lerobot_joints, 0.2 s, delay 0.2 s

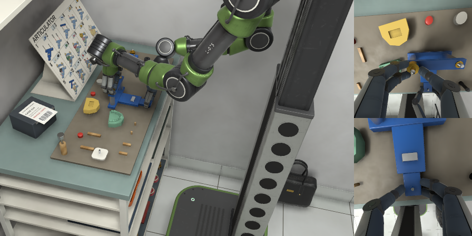R joints -11 -14 95 41 -67 84, 397 -97 889, 21 1 -98, 1 -100 0, 28, tips 0 -23 145, 12 22 146, -12 22 145. L joints -24 18 71 38 -80 102, 525 -46 962, 0 2 -100, -14 -99 -2, 15, tips 0 19 145, 12 -16 146, -12 -11 145. Torso joints 831. Base. Camera 102 1089 1947, 10 -72 -68, -97 -21 8
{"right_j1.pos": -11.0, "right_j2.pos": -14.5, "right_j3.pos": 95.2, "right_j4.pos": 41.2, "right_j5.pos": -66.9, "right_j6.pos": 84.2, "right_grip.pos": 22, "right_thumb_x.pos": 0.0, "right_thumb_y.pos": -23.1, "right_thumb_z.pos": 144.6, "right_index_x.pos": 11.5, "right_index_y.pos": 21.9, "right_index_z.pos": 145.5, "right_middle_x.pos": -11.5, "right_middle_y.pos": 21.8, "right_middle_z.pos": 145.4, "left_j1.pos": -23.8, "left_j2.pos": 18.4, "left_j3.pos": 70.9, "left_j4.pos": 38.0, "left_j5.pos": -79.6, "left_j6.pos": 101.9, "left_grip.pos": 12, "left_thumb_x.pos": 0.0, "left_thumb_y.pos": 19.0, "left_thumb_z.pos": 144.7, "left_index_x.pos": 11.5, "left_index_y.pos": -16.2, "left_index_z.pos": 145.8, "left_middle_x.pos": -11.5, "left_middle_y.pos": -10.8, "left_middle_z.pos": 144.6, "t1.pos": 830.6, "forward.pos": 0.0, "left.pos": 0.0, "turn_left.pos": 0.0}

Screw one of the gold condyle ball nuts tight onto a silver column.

{"right_j1.pos": -10.9, "right_j2.pos": -14.6, "right_j3.pos": 95.2, "right_j4.pos": 41.3, "right_j5.pos": -67.0, "right_j6.pos": 84.1, "right_grip.pos": 10, "right_thumb_x.pos": 0.0, "right_thumb_y.pos": 0.7, "right_thumb_z.pos": 134.7, "right_index_x.pos": 11.5, "right_index_y.pos": 3.7, "right_index_z.pos": 139.4, "right_middle_x.pos": -11.5, "right_middle_y.pos": 2.1, "right_middle_z.pos": 138.3, "left_j1.pos": -25.6, "left_j2.pos": 32.1, "left_j3.pos": 49.5, "left_j4.pos": 28.8, "left_j5.pos": -109.4, "left_j6.pos": 48.1, "left_grip.pos": 0, "left_thumb_x.pos": 0.0, "left_thumb_y.pos": 12.5, "left_thumb_z.pos": 143.2, "left_index_x.pos": 11.5, "left_index_y.pos": -9.9, "left_index_z.pos": 144.1, "left_middle_x.pos": -11.5, "left_middle_y.pos": -8.3, "left_middle_z.pos": 144.4, "t1.pos": 830.6, "forward.pos": 0.0, "left.pos": 0.0, "turn_left.pos": 0.0}
